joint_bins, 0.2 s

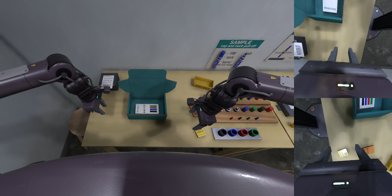R joints 95 70 -113 128 -67 -5 56, 344 -227 971, 0 16 -99, 100 -2 0, 79. L joints 82 64 -97 117 -72 -3 52, 400 224 972, 0 -16 -99, -100 -1 0, 34. Torso joints 829. Base. Head 0 58. Camera 124 0 1525, 53 0 -85, 0 -100 0

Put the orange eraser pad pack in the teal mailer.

124 125 130 118 129 126 149 173 128 128 128 128 128 128 128 80 128 128 128 128 128 128
